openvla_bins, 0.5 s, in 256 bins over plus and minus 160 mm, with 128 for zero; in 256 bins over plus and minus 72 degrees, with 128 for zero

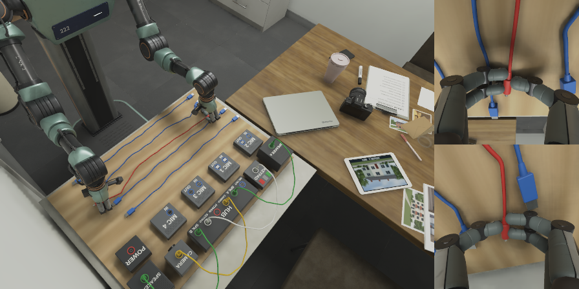R -413 211 1009, -19 58 79, 53 74 -41, 4, tips 0 -13 129, 12 7 129, -12 8 130. L -39 -122 1254, 2 46 89, -68 -64 35, 4, tips 0 13 128, 12 -6 130, -12 -10 130. Base. Camera 1006, 8 -53 -84

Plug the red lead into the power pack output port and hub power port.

135 109 103 123 134 130 0 128 127 129 128 128 128 128 129 129 129 115 100 122 125 119 0 128 128 128 128 128 128 128 128 128 128 128 128
